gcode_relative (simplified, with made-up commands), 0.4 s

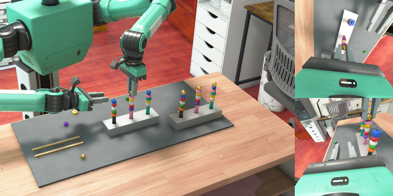R 510 -88 114, 18 96 -23, 98 -19 0, 27. L 617 -33 169, 1 -2 -100, -99 17 -1, 15. Camera 1613 -985 1035, -58 60 -54, 70 71 4

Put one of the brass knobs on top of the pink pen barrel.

T1 G91 G1 X7.1 Y10.8 Z-3.9 A-0.4 B-0.2 C-15.7 S27.1
T2 G91 G1 X0.8 Y-0.7 Z-0.1 A0.4 B0.0 C-47.0 S12.1
